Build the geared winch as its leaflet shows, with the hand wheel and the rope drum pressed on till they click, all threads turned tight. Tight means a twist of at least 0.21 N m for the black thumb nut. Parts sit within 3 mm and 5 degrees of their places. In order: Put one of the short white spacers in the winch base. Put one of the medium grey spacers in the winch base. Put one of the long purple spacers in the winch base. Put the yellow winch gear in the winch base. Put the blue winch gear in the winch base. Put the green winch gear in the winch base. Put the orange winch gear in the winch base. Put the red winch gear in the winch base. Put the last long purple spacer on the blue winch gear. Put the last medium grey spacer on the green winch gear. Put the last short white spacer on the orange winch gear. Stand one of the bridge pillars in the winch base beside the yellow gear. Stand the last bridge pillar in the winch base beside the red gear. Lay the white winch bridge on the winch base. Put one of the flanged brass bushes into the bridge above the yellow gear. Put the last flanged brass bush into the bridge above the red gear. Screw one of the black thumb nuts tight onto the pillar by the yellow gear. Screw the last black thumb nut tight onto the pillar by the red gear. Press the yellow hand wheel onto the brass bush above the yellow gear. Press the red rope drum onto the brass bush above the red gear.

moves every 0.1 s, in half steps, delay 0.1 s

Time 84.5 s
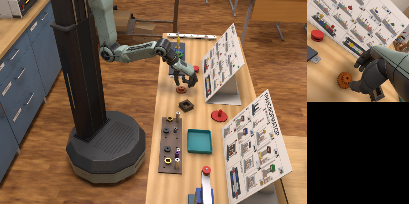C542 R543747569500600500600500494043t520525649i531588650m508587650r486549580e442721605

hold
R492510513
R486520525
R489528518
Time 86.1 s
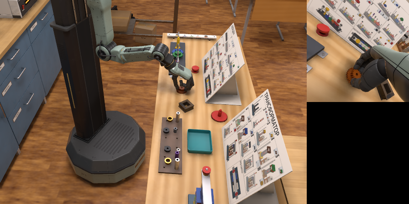C542 R541756572500600500600500494027t520534649i531580650m508580650r486549577e437721608

R500466502r500500497
R501432506r500500497
R499412518500498502500r500501497
R499406531r500501497
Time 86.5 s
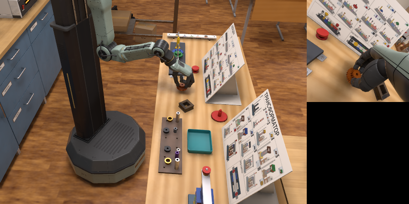C542 R541746573501600500600499494026t520535649i531579650m507579650r486549573e440721606

R500412549500498500500
R499424567500496500500r500501497
R499440581502496502500
R499456591502496502500
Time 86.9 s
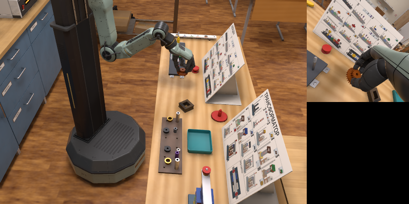C542 R541728585501600499600499496026t520535649i531579650m507579650r486550569e444721606

R498472600r500501498
R499484604500496502500
R499494604
R499502604502496500500
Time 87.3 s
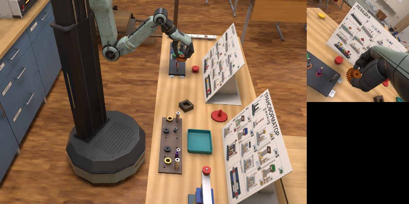C542 R540723604500600499600500498026t520535649i531579650m507579650r486551567e445721608

R499508604
R498514602502496500500
R497524596502496500500
R498536585502496500500
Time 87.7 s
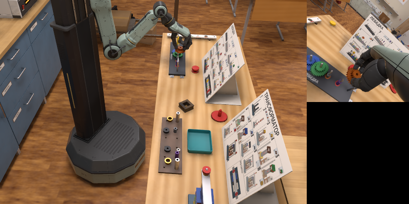C542 R540725630500600499600500501026t520535649i531579650m507579650r486551567e444721611

R498546561
R499546533
R500530512
R500510502502498500500
